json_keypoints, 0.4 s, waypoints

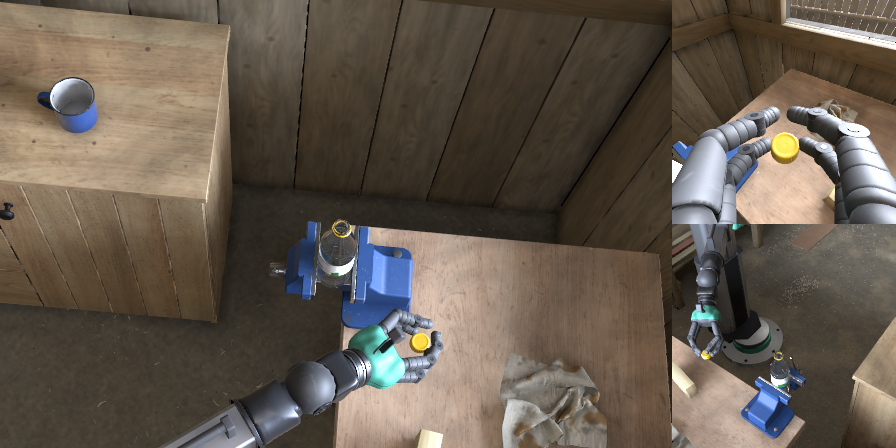R 632 -798 1175, 52 -72 -46, -81 -59 0, 6, tips 18 -11 145, 18 11 144, -18 22 147, -18 -20 147. Camera 121 -580 2679, 42 -4 -91, 7 -99 7
{"arm": {"points": [569.6, -711.4, 1230.0, 642.8, -790.0, 1174.9, 622.0, -805.1, 1174.9], "thumb": [18.4, -11.0, 144.7], "index": [18.4, 10.7, 144.2], "middle": [-18.4, 21.7, 147.0], "ring": [-18.4, -20.3, 146.9]}}

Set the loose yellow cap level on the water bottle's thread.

{"arm": {"points": [569.9, -711.9, 1229.9, 645.8, -788.4, 1174.9, 621.2, -806.7, 1175.0], "thumb": [18.4, -13.7, 145.0], "index": [18.4, 14.3, 145.2], "middle": [-18.4, 14.4, 144.9], "ring": [-18.4, -12.9, 144.8]}}
